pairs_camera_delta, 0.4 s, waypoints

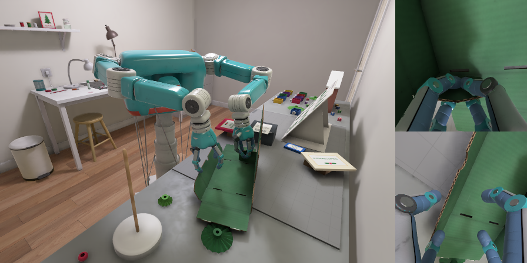R 35 104 659, 18 88 44, 77 16 -62, 70, tips 0 -42 123, 42 0 123, 0 42 123, -42 0 123. L 195 96 795, 17 95 27, -95 24 -22, 1, tips 0 7 122, 7 0 122, 0 -7 122, -7 0 123. Base. Camera 464, 2 -90 -43

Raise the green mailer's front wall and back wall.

R: position x=+0 y=+1 z=+0 grip=+1 thumb thumb_x=+0 thumb_y=+0 thumb_z=+0 index index_x=+0 index_y=+0 index_z=+0 middle middle_x=+0 middle_y=+0 middle_z=+0 ring ring_x=+0 ring_y=+0 ring_z=+0 | L: position x=+0 y=+6 z=+4 rotation rx=+0.2 ry=-0.4 rz=+0.7 grip=-1 thumb thumb_x=+2 thumb_y=-30 thumb_z=-27 index index_x=-38 index_y=+0 index_z=-42 middle middle_x=+0 middle_y=+39 middle_z=-43 ring ring_x=+39 ring_y=+0 ring_z=-45 | base forward=+0 left=+0 turn_left=+0.0
